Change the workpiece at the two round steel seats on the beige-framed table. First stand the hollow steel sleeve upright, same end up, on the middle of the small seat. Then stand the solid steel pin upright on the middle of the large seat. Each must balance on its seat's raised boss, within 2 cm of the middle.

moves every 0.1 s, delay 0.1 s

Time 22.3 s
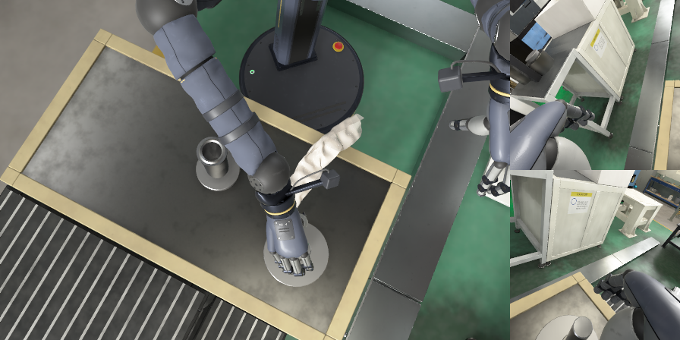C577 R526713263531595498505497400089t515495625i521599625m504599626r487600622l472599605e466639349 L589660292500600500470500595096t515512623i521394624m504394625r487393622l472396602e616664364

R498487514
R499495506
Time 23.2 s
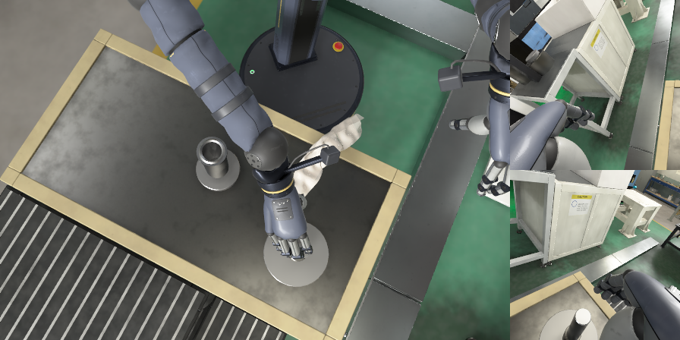C577 R525706270531595499505497400089t515495625i521599625m504599626r487600622l472599605e462634355 L589659292500600500470500595096t515512623i521394624m504394625r487393622l472396602e616664364

R501501500
hold
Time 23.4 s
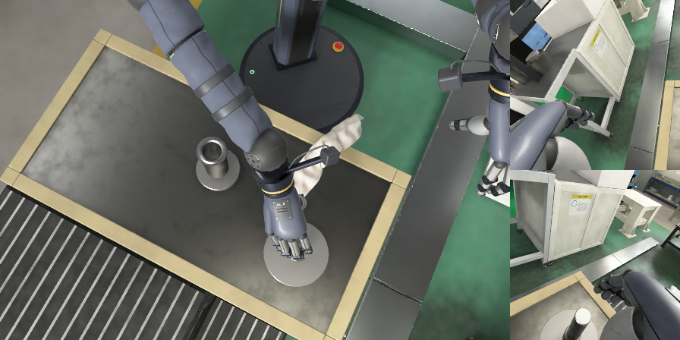C577 R525706270531595499505497400089t515495625i521599625m504599626r487600622l472599605e462634355 L589659292500600500470500595096t515512623i521394624m504394625r487393622l472396602e616664364

hold
hold
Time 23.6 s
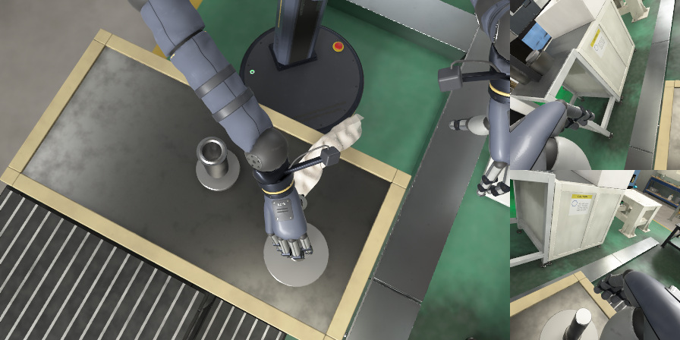C577 R526706270531595499505497400089t515495625i521599625m504599626r487600622l472599605e462634354 L589659292500600500470500595096t515512623i521394624m504394625r487393622l472396602e616664364

hold
hold
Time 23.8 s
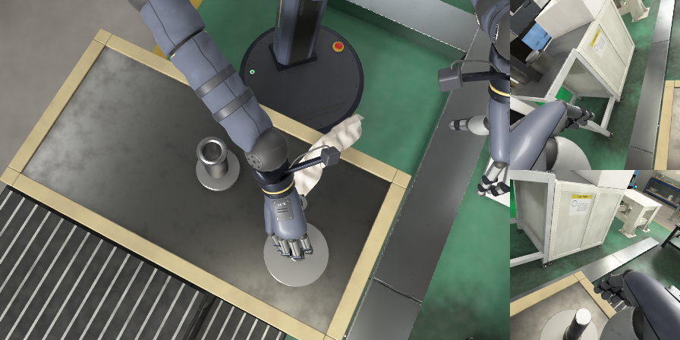C577 R526706270531595499505497400089t515495625i521599625m504599626r487600622l472599605e462634354 L589660292500600500470500595096t515512623i521394624m504394625r487393622l472396602e616665364

hold
hold
